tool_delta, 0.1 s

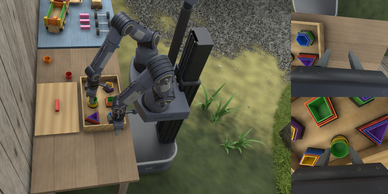R -115 1368 1017, 0 100 1, -16 0 -99, 51. L 34 1307 783, 0 100 0, 18 0 -98, 50. Base. Camera 1439, 11 79 61, 99 -14 0

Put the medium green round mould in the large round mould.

R499501512500500500496 L500500500 B500500500
